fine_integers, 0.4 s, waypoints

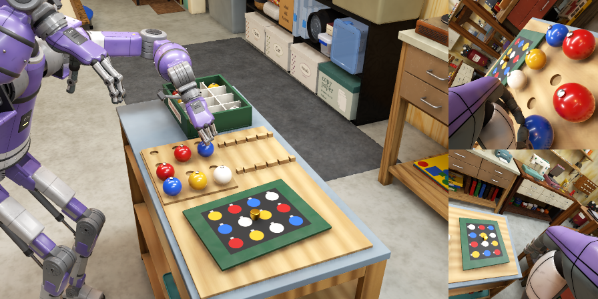R 489 -271 408, 0 0 -100, 100 0 0, 96, tips 15 -12 123, 21 106 124, 4 106 125, -13 107 122. L 586 124 63, 22 13 -97, -61 79 -4, 0, tips 18 -35 105, 19 -56 107, 6 -44 71, -10 -41 63. Base. Camera 1016 -1058 825, -26 81 -53, 96 29 -2
48912,-27135,40773,-22210,-22211,-41,9600,1496,-1203,12307,2111,10564,12424,396,10633,12533,-1254,10668,12163,58554,12434,6268,-9420,27308,682,37,1784,-3473,10541,1881,-5642,10710,622,-4377,7112,-1014,-4056,6272,0,0,0

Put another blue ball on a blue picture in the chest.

48937,-27129,40768,-22209,-22211,-39,9600,1492,-1200,12307,2113,10562,12425,393,10631,12533,-1256,10666,12164,58468,12657,10369,-9789,27162,634,26,1776,-3970,10364,1981,-5142,10510,624,-4384,6708,-1013,-4059,5867,3,-3,0
